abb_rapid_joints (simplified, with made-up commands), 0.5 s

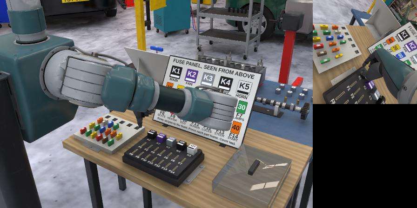R joints 62 37 -91 117 30 -62 59, 454 28 963, 0 1 -100, 85 53 0, 2, tips 15 34 124, 16 59 124, 6 44 74, -10 40 66, -22 39 59. Torso joints 833. Base. Camera -364 -674 1610, 70 53 -47, 59 -81 -4
MoveAbsJ [61.7,36.6,-91.1,117.2,30.3,-62.5,59.2], v10, fine, tool0;
g_MoveTo 1.6;
Set_thumb [15.3,34.5,123.6];
Set_index [16.0,58.6,124.3];
Set_middle [6.4,43.5,74.1];
Set_ring [-10.1,40.4,65.5];
Set_little [-21.6,39.2,59.4];
Set_torso [833.3];
Set_base [0.0,0.0,0.0];

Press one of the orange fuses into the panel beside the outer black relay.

MoveAbsJ [66.4,32.7,-94.8,112.2,43.3,-50.0,37.9], v100, fine, tool0;
g_MoveTo 5.4;
Set_thumb [15.1,31.8,124.3];
Set_index [15.5,61.6,124.9];
Set_middle [6.4,43.5,74.7];
Set_ring [-10.2,40.4,65.9];
Set_little [-21.5,39.3,59.8];
Set_torso [834.2];
Set_base [-0.1,0.1,0.0];
